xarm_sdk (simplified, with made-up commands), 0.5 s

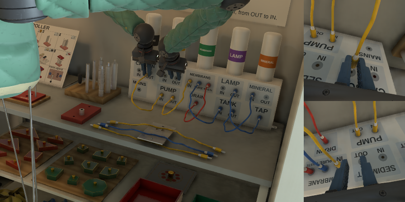R 823 85 1019, 52 37 -76, -58 81 0, 23. L 760 217 999, 30 21 -93, -58 81 0, 13. Base. Camera -172 -1197 1535, 53 77 -37, 84 -53 9
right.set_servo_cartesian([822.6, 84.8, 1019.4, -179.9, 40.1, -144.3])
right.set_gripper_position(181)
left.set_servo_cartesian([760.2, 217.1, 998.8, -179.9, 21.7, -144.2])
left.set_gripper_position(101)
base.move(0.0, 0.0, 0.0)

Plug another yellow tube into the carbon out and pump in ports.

right.set_servo_cartesian([822.6, 84.4, 1019.4, -179.9, 40.1, -144.4])
left.set_servo_cartesian([777.1, 230.0, 999.8, -180.0, 21.7, -144.2])
left.set_gripper_position(2)
